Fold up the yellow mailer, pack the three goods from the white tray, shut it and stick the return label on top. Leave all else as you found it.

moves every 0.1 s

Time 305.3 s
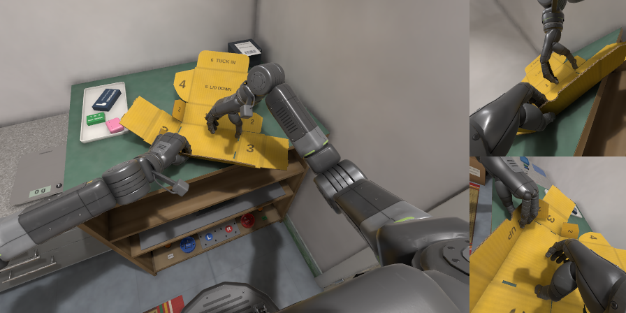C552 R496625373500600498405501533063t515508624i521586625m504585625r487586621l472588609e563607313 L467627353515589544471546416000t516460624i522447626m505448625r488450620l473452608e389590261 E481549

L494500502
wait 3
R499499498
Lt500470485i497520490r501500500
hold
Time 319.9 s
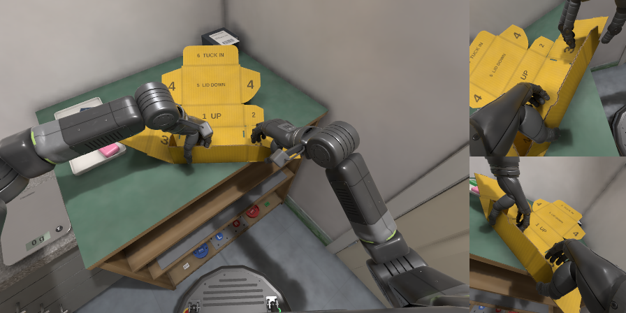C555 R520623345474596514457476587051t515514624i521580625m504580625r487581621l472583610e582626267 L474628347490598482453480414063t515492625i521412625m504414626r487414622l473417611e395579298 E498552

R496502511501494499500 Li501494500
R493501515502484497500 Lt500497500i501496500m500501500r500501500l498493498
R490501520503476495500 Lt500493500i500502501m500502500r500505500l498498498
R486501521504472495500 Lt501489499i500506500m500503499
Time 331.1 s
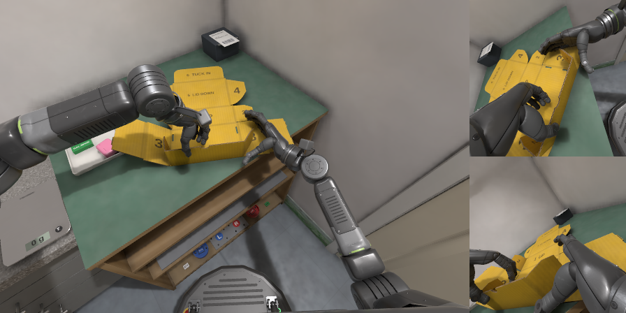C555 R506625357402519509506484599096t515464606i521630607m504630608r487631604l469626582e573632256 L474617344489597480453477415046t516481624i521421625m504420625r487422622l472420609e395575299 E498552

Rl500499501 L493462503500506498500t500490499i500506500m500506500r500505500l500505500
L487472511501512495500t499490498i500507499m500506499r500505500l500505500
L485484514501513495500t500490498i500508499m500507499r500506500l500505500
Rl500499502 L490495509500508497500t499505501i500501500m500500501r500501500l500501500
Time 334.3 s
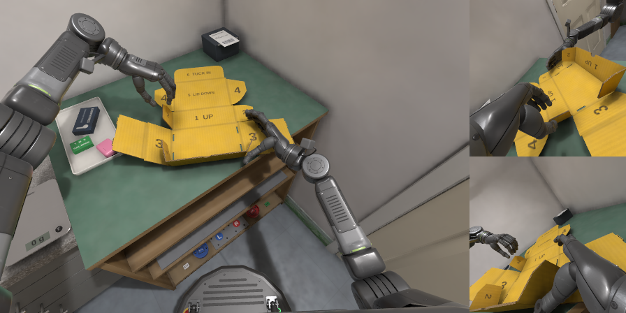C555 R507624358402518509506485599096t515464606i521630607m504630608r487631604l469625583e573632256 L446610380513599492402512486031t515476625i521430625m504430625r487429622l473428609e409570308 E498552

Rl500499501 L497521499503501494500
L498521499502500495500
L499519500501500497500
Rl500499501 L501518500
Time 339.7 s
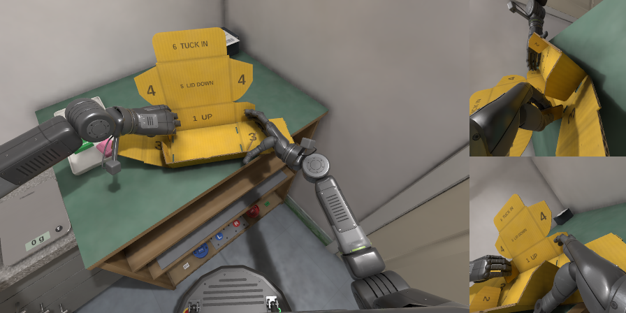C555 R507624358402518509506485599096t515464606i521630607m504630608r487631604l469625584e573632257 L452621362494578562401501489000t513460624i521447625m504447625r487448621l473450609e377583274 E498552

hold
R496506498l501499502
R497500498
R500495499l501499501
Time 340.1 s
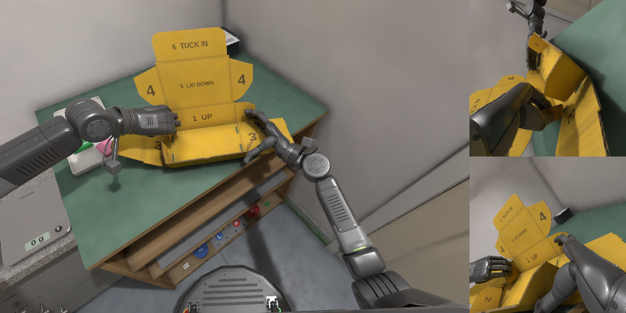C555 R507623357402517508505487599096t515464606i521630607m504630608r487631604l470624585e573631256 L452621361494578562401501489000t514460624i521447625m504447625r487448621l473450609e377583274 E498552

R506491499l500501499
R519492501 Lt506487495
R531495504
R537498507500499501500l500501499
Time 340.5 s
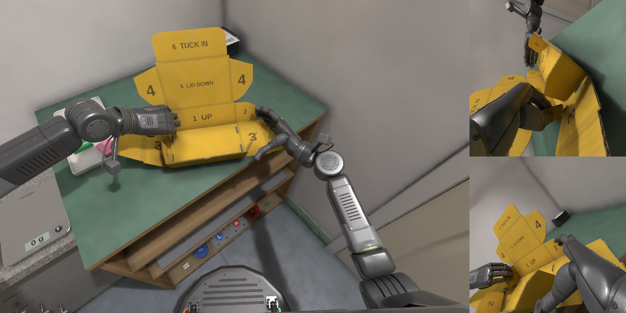C555 R514621358401513507506488599096t515464606i521630607m504630608r487631604l469625584e577631255 L452621361494579562401501489000t514460624i521447625m504447625r487448621l473450609e377583274 E498552

R534499510501496500500
R523500521502490497500
R511501532504484495500
R502501539505481493500
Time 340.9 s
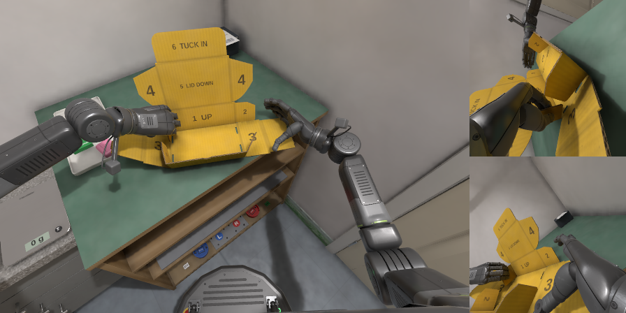C555 R524621367402517492489484598096t515464606i521630607m504630608r487631604l469625583e580626267 L452622361494579562401501489000t515460624i521447625m504447625r487448621l473450609e377583274 E498552

R498502539505480493500
R493503529504482494500
R488505517503486495500
R490505506502493496500
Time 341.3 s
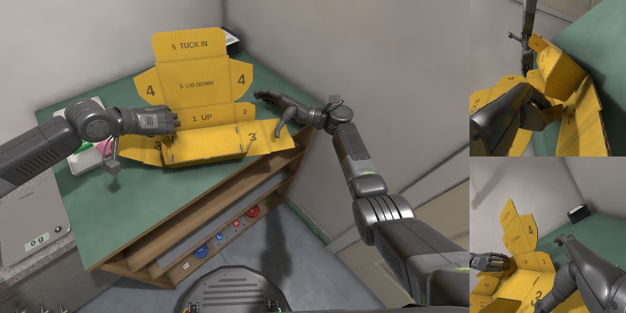C555 R522622377408525471466481592096t515464606i521630607m504630608r487631604l469625583e575613291 L452622361494579562401501489000t515460624i521447625m504447625r487448621l473450609e377583273 E498552

R495502501
hold
R499501499
hold
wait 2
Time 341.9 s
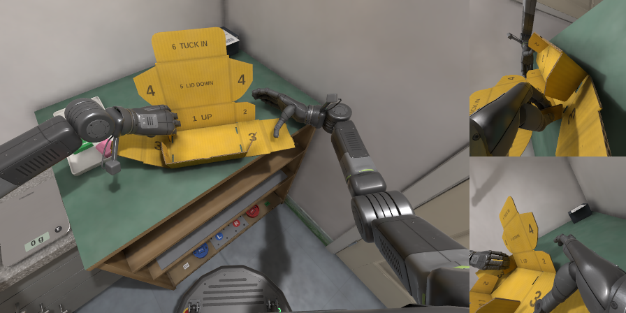C555 R521622377408526471465481592096t515464606i521630607m504630608r487631604l469625583e575612292 L452622361494579562401501489000t515460624i521447625m504447625r487448621l473450609e377583274 E498552

R498501499
hold
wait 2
R487502495500497500500
R477503491500495500500
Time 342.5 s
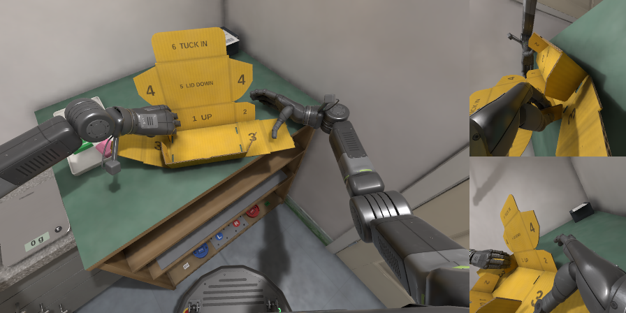C555 R520623376408526470464481591096t515464606i521630607m504630608r487631604l469625583e574613292 L452622361494579562401501489000t515460624i521447625m504447625r487448621l473450609e377583274 E498552

R471504490500494500500 Li500508497m500502500
R475504490500495500500
R477503491500496500500
R481503491500497499500
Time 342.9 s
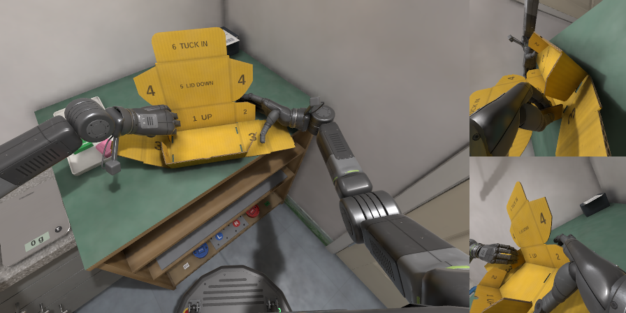C555 R509624372411526462457481588096t515464606i521630607m504630608r487631604l469625583e569614293 L452622361494579562401501489000t515460624i522447625m504447626r487448621l473450609e377583274 E498552

R482503491500497499500
R484503492500497500500
R489505494
R494509496500499500500
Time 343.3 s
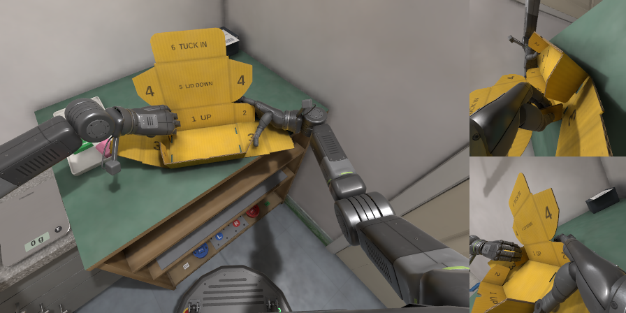C555 R504625369412526460455480587096t515464606i521630607m504630608r487631604l469625583e567615292 L452622361494579561401501489000t515460624i522447625m504447626r487448621l473450609e377583273 E498552

R497512497
R497513498
R497511498 Lt504488496m500503499r500501500
hold
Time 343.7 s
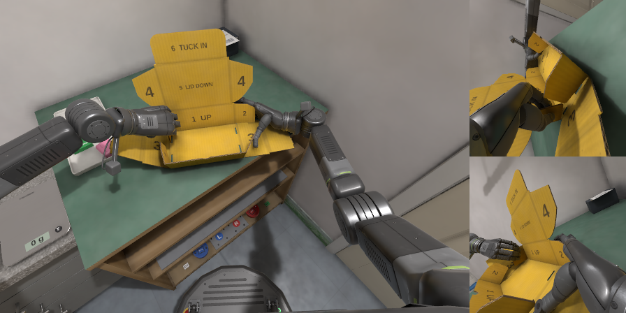C555 R504627370412527461455479587096t515464606i521630607m504630608r487631604l469625583e566614293 L452622361494579561401501489000t516460624i522447626m504447626r487448622l473450609e377583274 E498552

hold
hold
Ri499499501 L497503502t502494498i499504498m500501499
L497502502t499500500i500501500m501500500r500499500
L497500502t500501500i500499500m500499500l500499500
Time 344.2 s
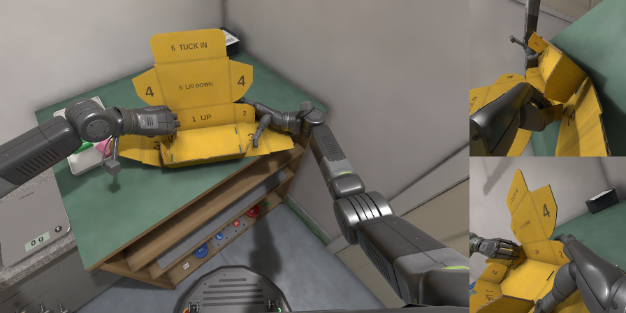C555 R504627370412528461455479587096t515464606i521630607m504630608r487631604l469625583e566615293 L452622361494579561401501489000t515461624i522446626m505447626r487447622l473450609e377583274 E498552

L497497501t500502500i500498500m500498500r500498500l500498500
L498488497t500502500i500498500m500497500r500497500l500497500
L499479494500500500500t500502500i500497500m500497500r500497500l500496500
L500473492t500508500i500492500m500491500r500492500l500491500
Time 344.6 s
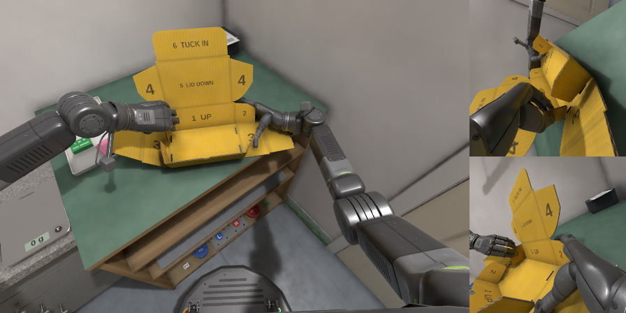C555 R504627370412528461455479587096t515464606i521630607m504630608r487631604l469625583e566615292 L452616360493579561401500488006t515464624i522443626m504443626r487444622l473446609e376581273 E498552

L500473491t500513500i500487500m500487500r500486500l500485500
L501476489497497496500t500517500i500483500m500487499r500483500l500479500
L502479487494493491500t500519500i500482500m500486500r500482500l500479500
Ri500499500 L505483483489489485500t500518500i500483500m500484500r501487500l499482500
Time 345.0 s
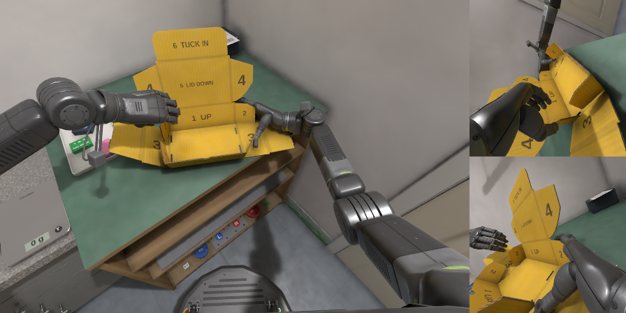C555 R504627370412528461455479587096t515464606i521630607m504630608r487631604l469625583e566614293 L453606355496583556402507482045t515484624i522423626m504426625r487424622l473422610e374578272 E498552

L507487479485485480500t500511500m500486500r500488500l500489500
L508489477483483476500
L508490477482482476500l500497500
Ri500500501 L508492478483481476500i499500500
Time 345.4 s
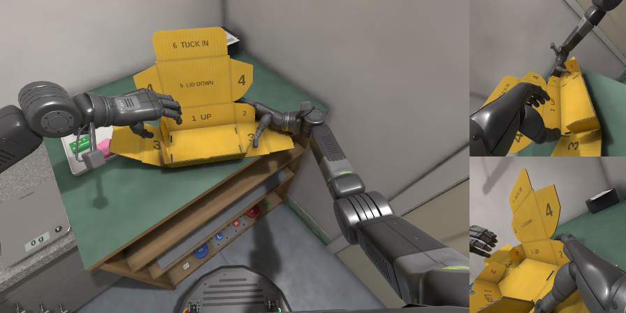C555 R504627370412528461455479587096t515464606i521629607m504630608r487631604l469625583e566614293 L458601345513592536416529455062t515492624i522415626m504415625r487415622l472412610e371577267 E498552

L511494478485480477500
L517503478489478478500l500499500
L521509481493477481500
L515508488497484488500l500498499
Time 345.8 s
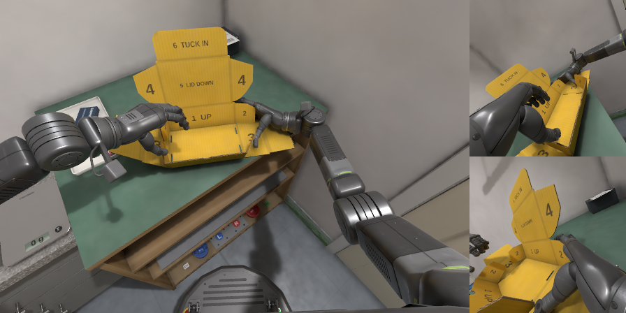C555 R504627370412528461455479587096t515464606i521630607m504630608r487631604l469625583e566614293 L466602336530591530444542429062t515492624i521415626m504415625r487414622l472412610e371582261 E498552

L505503496
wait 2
Ll499498499
hold
L498501499
Ll499497499
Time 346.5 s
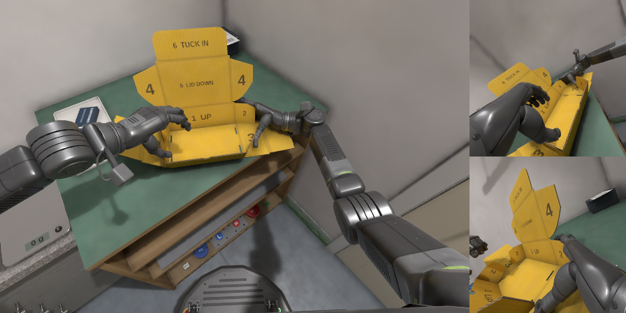C555 R504627370412528461455479587096t515464606i521630607m504630608r487631604l469625583e566614293 L467602336530590531446543428062t515492624i521415626m504415625r487414622l473415610e372585261 E498552

L497501499l499496499
hold
hold
Ll500498499
Ri501500500 L500503499499499499500
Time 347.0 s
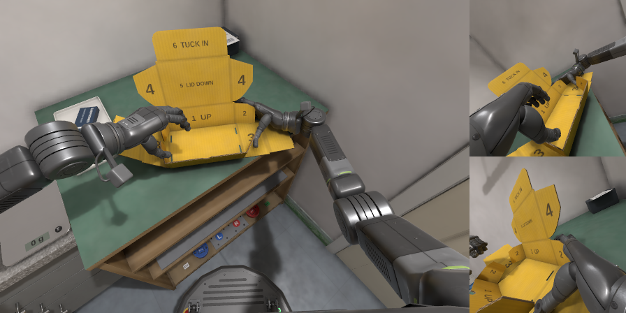C555 R504627370412528461455479587096t515464606i521630607m504630608r487631604l469625583e566614293 L466602335530590531446543428062t515492624i521415626m504415625r487414622l472411609e371584261 E498552

L509512493500492496500
L517521487500485492500
Ri499499500 L514525491501487493500l499498499
L505525501501492496500
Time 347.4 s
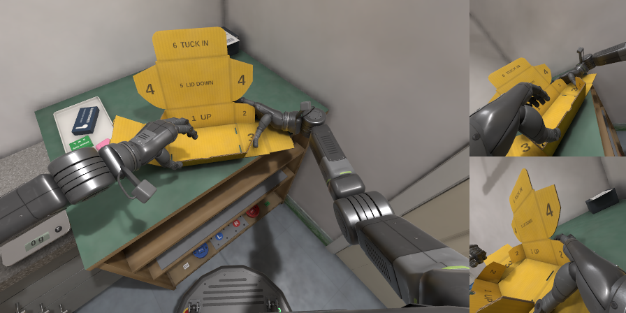C555 R504627370412528461455479587096t515464606i522630607m504630608r487631604l469625583e566614293 L472608332532588536460547421062t515492624i521415626m504415625r487414622l473414610e377596258 E498552

L499525509
L498525511498499500500e511511506
L497518515493499504500
L497511518487497508500
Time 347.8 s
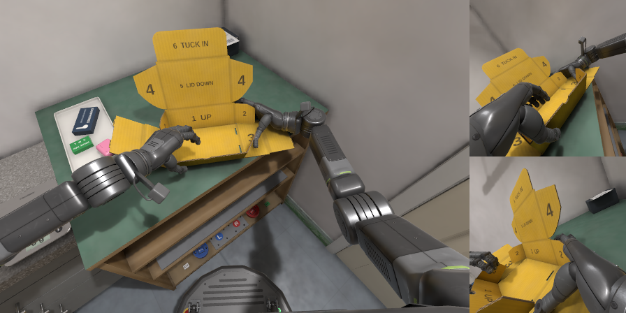C555 R504627370412528461455479587096t515464606i521630607m504630608r487631604l469625583e566614293 L471618337530589534463543418062t515492624i521415626m504415625r487414622l473415610e379600259 E498552

L499508521482497511500
L500510521478497514500
L500512519476497516500
L499514516476497518500t499499500
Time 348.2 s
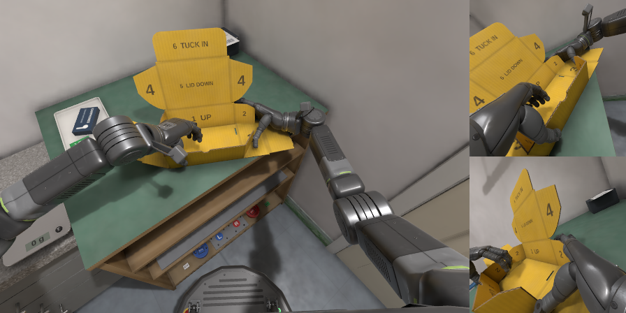C555 R504627370412528461455479587096t515464606i521630607m504630608r487631604l469625583e566614293 L471621343515598511462516409063t516493624i521415626m504415625r487414622l473415610e388598278 E498552

L499515511476498517500t499498500
L499515506478498515500
L499515502486499509500t498497500
Ri499500501 L499514501t499496500
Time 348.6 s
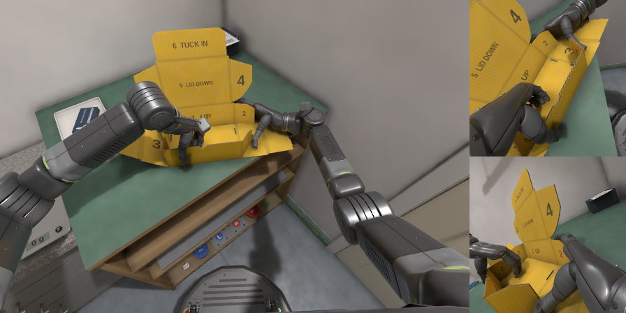C555 R504627370412528461455479587096t515464606i521630607m504630608r487631604l469625583e566614293 L471627345492597479465477409064t515494624i521415626m504414625r487414622l473415610e399595291 E498552

R497508496 L498514500499499501500
L498517500
Lt499495501i501498500
L497517499
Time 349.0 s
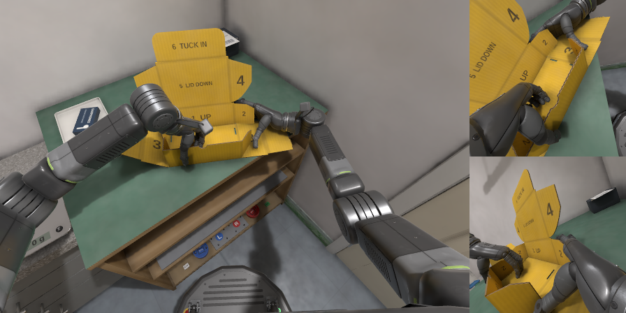C555 R504627370413528460454479586096t515464606i520630607m504630608r487631604l469625583e566614294 L471628347492598480465479409063t515495624i520418625m504416625r487414622l473415610e400595292 E498552

Lt500493501i501496500
Lt500492501i501495501
Lt500491501i501494501m499498501
R497505498i501500500 Lt500491501
R497500498 Lt500491501i501493500
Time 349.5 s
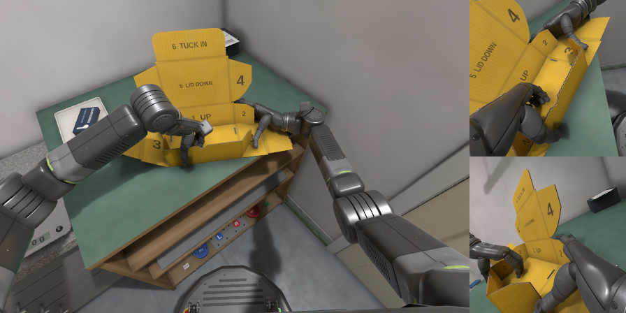C555 R504627370413528460454479586096t515464606i521630607m504630608r487631604l469625583e566614294 L471628347492598481466479408063t514494624i520417625m504415625r487414622l473415610e400595292 E498552

R497496498 Lt501491501
R498494497 L497517499496500501500i502492500m500498501
R499494495497501502500 Lt501490500i502492500
R500497492497502502500i501499500 Li502492500m499498500l499496499
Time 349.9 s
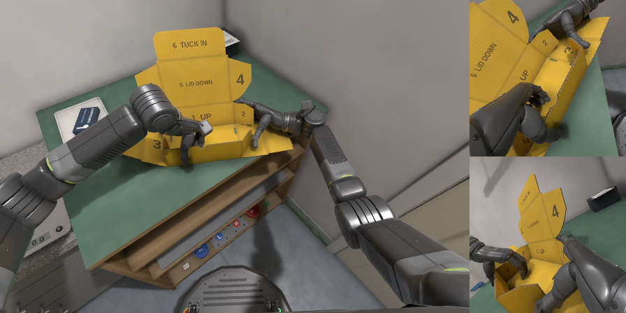C555 R504624368412525460455482587096t515464606i520630607m504630608r487631604l469625583e567616292 L471628346492598481465479409061t515492624i521417625m504415625r487414622l473415610e400595291 E498552

R500500489496503502500e513510484 Li502491500
R500501488496503501500e513511482
R500502487496503501500e511511482 Li502490500m500498501l499498499
R500502488497503502500i500498501 Lt499494501
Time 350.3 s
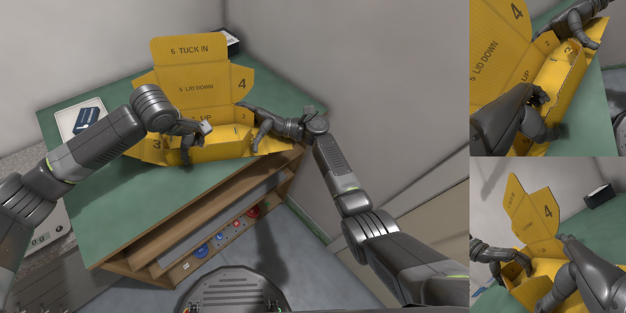C555 R504624363410522462458485590096t515464606i522631606m504630608r487631604l469625583e570620285 L471628346492598481465479408060t516490624i521417625m504414625r487414622l472411609e400595292 E498552

R498503490497505502500
R496503493498509502500 Lt499494501i502489500m500498501l500497499
R494504496498512501500i499497502 Ll500497499
R494504498499514501500i499496503 Lt499493501
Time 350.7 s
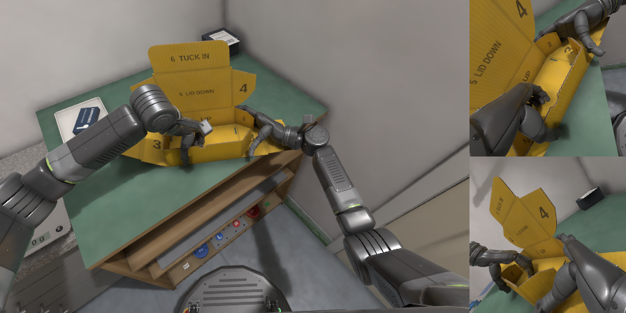C555 R503624360405518473471487595096t515464606i522631605m504630608r487631604l469625583e572625277 L471628346492598481466479408061t515492625i521416625m504414625r487414622l473412610e400595292 E498552

R494504499499514501500 Li502489500
R495503499499513502500i499496503 Li502488500
R495503500498512503500 Ll499497499
R496503500498510503500i499497503 Lt500493500i502488499
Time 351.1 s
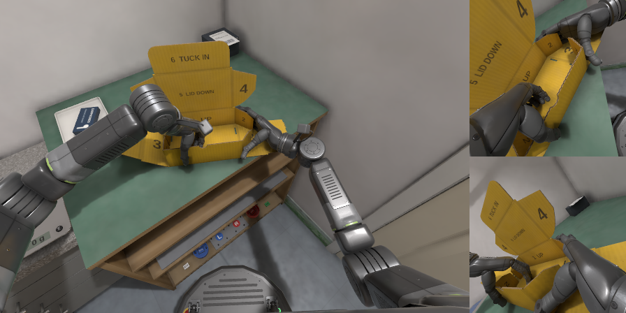C555 R501623360402515490488487598096t515464606i521629607m504630608r487631604l469625583e570629269 L471628346492598481466479408062t515492625i521416626m504414625r487414622l473412610e400595292 E498552

R497506500498508502500 Lt500496500i501493500r500501500l500499500
R497509500498505502500 Lt500495500i501500500m500501500r500505500l500505500
R496512500 Lt500494500i500502500m500502500l500506500
R496515500498501502500e501502495 Li500502500
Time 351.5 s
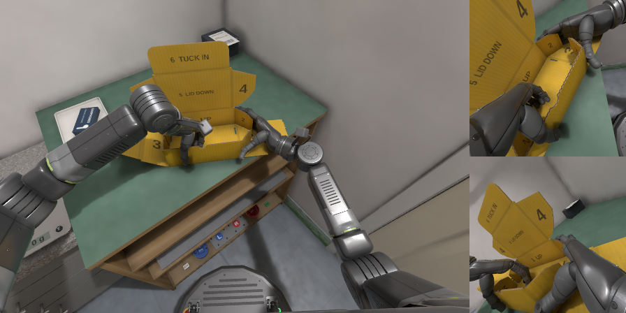C555 R501624361401515494492487599096t516463605i521629608m504630608r487631604l469625583e569630266 L471628347492598481466480408061t515492624i521417625m504415625r487419622l473417610e400595292 E498552

R496516500t500501501e502502495 Lt500495500i500501500
Ri500498500e500503494 Lt500497500i501500500
Lt500498500i501499500m500499500
R497515501t498501501 L497516499t500498500
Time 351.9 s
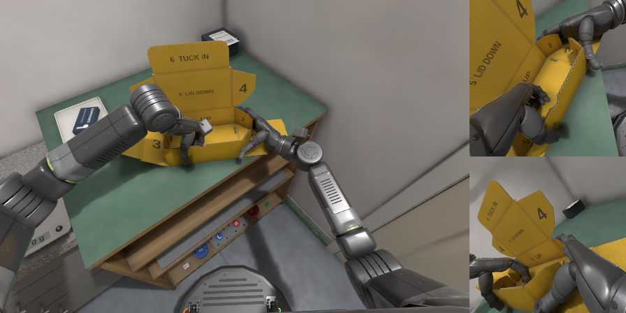C555 R500624361402516494492486599096t517463606i521629607m504630608r487631604l469625583e571629267 L471628347492598481466480408062t515494624i520418625m504416625r487419622l473418610e400595292 E498552

Ri499498501 Lt500498501
Rt497501501
Ri499499502l500499501
Rt496501501 L497510498t500497501
L497501497i500498501
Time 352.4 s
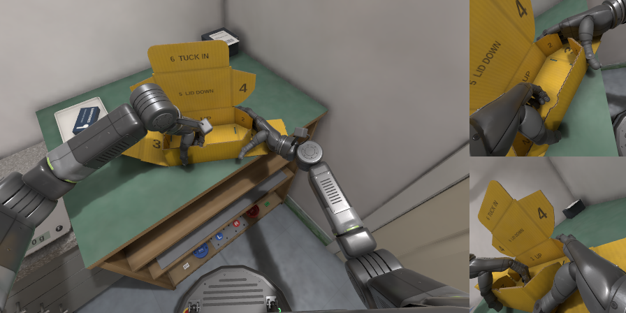C555 R500624361402517494492486599096t517463606i521630607m504630608r487631604l470624584e571629267 L471628347492598480466479409065t515496624i521416625m504415625r487419622l473418610e400595292 E498552

Rt495501501 L498486496
R497514500497501505500 L499469495t500495500i500502500m500501500
Rt495501500 L498456495500501499500t501491500i500504500m500502500r500495500l500494500
Rt495501500i499497501 L494454494501502499500t501491499i500504500m500502500
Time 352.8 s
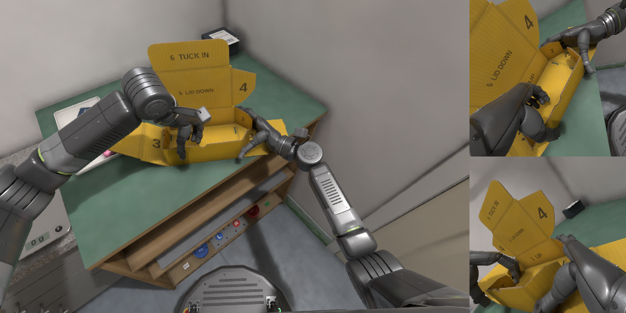C555 R501624360402517495492486599096t517464607i521630607m504630608r487631604l470624584e572629266 L471619344491597478466477409060t515491625i521416625m504415625r487419622l473417610e400591294 E498552

Rt494501500 L483457495503505497500t500503499i500497500m500499500e490479504
L471463495506510495500t499506500
L459471495508515493500
L450476494510518492500
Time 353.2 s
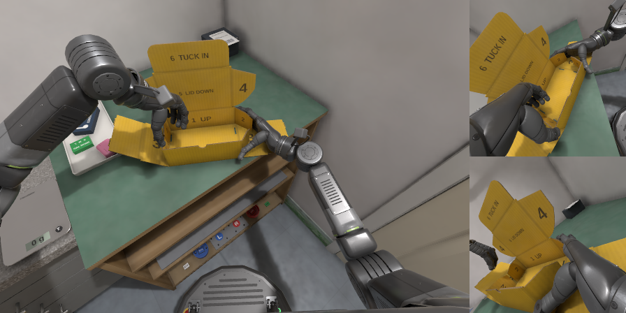C555 R500624360402517495493486599096t516463606i521630607m504630608r487631604l470624584e572629266 L463602341494599486455485412061t515491624i521415625m504415625r487414622l473412609e389584289 E498552

Rt494501500 L446478494511518491500
L446478494512519491500
Ri499497502 L446479495512519491500
L445479496512519491500
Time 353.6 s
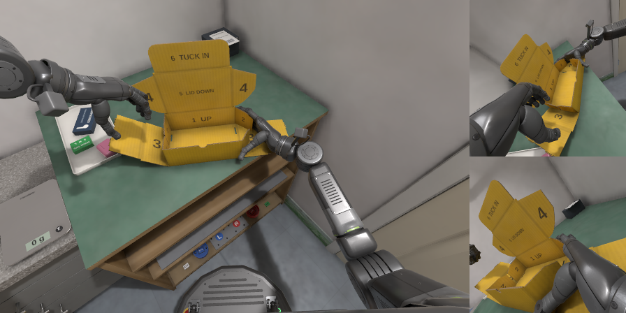C555 R501624360402517495492486599096t515463606i521630606m504630608r487631604l470624584e572629266 L440590339506600504431508428062t515492625i521414625m504414625r487414622l473412610e372579268 E498552

L458484497509515493500
L478493499
Ri500497503
hold
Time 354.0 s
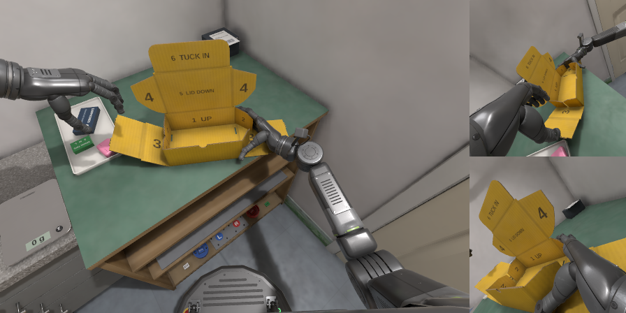C555 R501624360402517495492486599096t514464606i521630607m504630608r487631604l470624584e572629266 L430586338514598511423518439062t515492625i521414625m504414625r487414622l473412610e367575258 E498552

hold
hold
hold
Rt496501501 L499503503
Rt497501501
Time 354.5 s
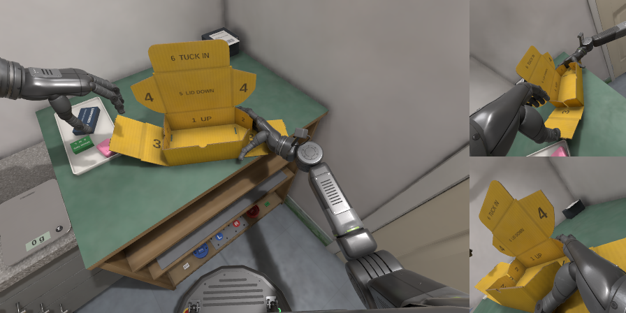C555 R501624360402517495493486599096t514464606i521630607m504630608r487631604l470624584e572629266 L430586338513598511423517439062t515492625i521414625m504414625r487414622l473412610e367575259 E498552

Rl500499501
hold
Rl500499501
Ri500496502l500499501
Rt497501500l500499501
Rl500499502 Lt500503500i499497501m500506498r500502499
Rl500499502 Lt500509501i498490501m501525488r501517494l501509501
Rl500498502 Lt500516500i496486500m501537470r501536478l504535493
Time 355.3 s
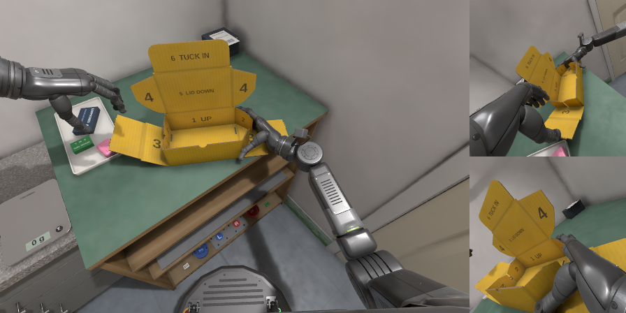C555 R501624360402517495492486599096t515463606i521630607m504630608r487631604l470623586e572629266 L430586338513598511423517439064t515495625i520410626m504424621r487420620l473414610e368575259 E498552

Lt501516498i496485497m502532456r502541457l506548471
L498503502t501511498m501517464r502526454l505536453
Rl500501498 Lm501505481r502508469l501513461
Lm501501494l500500482
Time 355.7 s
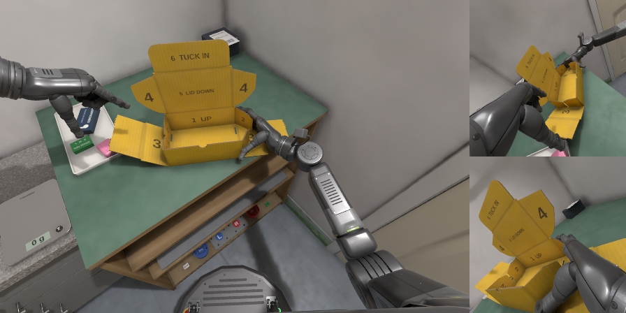C555 R501624360402517495492486599096t515463606i521630607m504630608r487631604l470621588e572629266 L430586338513598511423517439069t516512623i516399625m506457577r490460570l479463567e368575259 E498552

Rl500501499 Lm500500498l500498494
L498504501501500498500t499497501i499502500r500500498l501499496
L493509502504498495500t499492501i499508500
Rt498502501l500499502 L487515503508496492500t500489501i500510500
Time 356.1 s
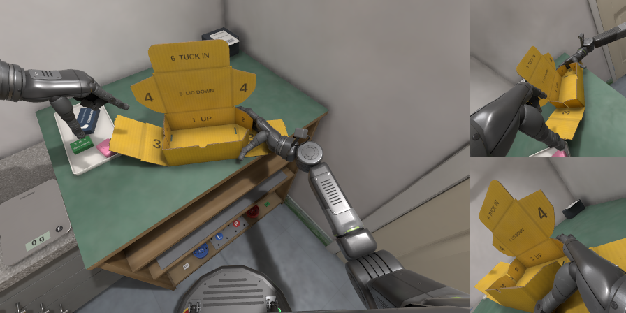C555 R501624360402517495492486599096t515463606i521630607m504630608r487631604l470622586e572629266 L430587339516598514424521439064t515509624i515403626m506457575r490460566l479461560e367575256 E498552

Rl500498502 L484518503510495490500t500488500i500507499
Ri500496503 L484518503510495490500t500489500i500508499
Rl500498501 L485518503510495490500t500488500i500511500
Rt498502502l500499501 L485518503510495490500t500487500i500512500
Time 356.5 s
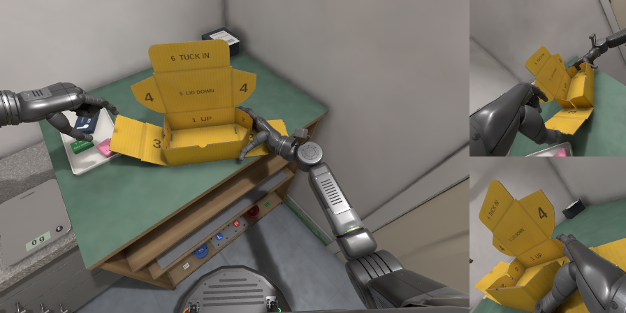C555 R501624360402517495492486599096t515463605i521630607m504630608r487631604l471620589e572629266 L425593340528592529433540438043t515494624i515416625m506457575r490460566l479461560e363572243 E498552

L486519503510495490500t500489500i500512500e499501479
L485519504510494490500t500490500i500505500e504517482
L485519504509494490500t500501500
L485519503509495491500t501492499i501511498m500500498r500500499l500500499
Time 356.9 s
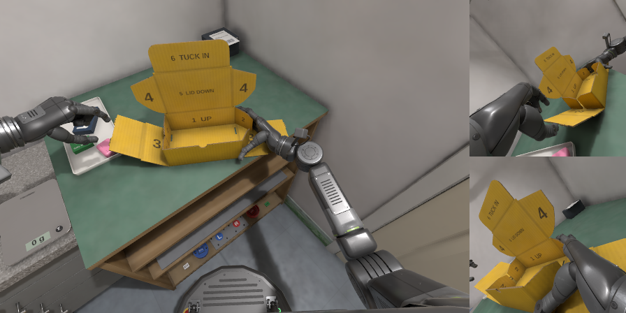C555 R501624360402517495492486599096t515464606i521630607m504630608r487631604l471619589e572629266 L420599342537582544444558440026t515482624i515425626m506457574r490460566l479461560e366580234 E498552

L486519503509495491500t500499500i500502500m500499500r500500501l500501500
L487519504509495491500t500494499i500506499r499500500l500501500
Rl500501500 L488519504508495492500t499500501i499496501m500500501r500500501l500500501
L490518504507496494500
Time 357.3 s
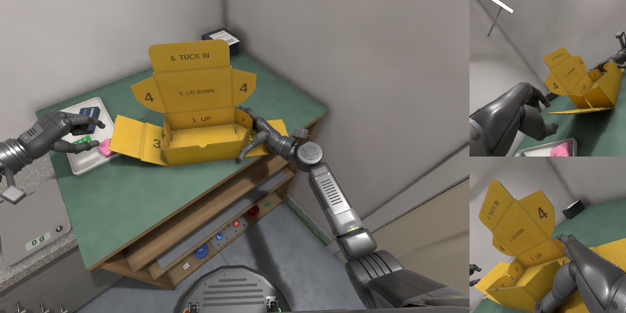C555 R501624361402517495492486599096t515464607i521630607m504630608r487631604l471620589e572629266 L415605343543570557456571445020t515478624i515430625m506456574r490460566l479461560e375599228 E498552

Rl500500499 L492517504505497496500t500501500
L495516504503499497500
Rl500501498 L496516504501499498500
Rt497501500l499503496 L498517504501499498500
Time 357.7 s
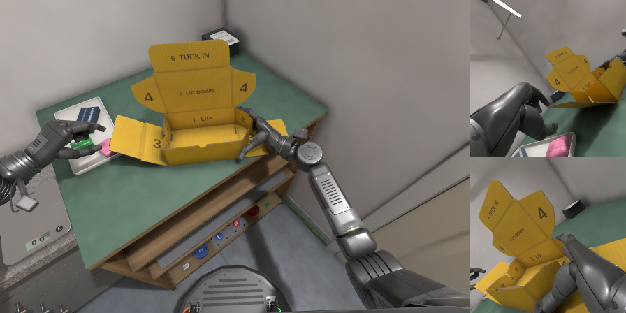C555 R501624361402517495493486599096t515464607i521630607m504630608r487631604l472618591e572629266 L413610344544565562462576448022t515479624i515427626m506457574r490460566l479461560e382608228 E498552

Rl499504494 L499517504e505506501
Rl499505494 L499516504
Rl499505494 L499515504
Rl499504494 L499515503
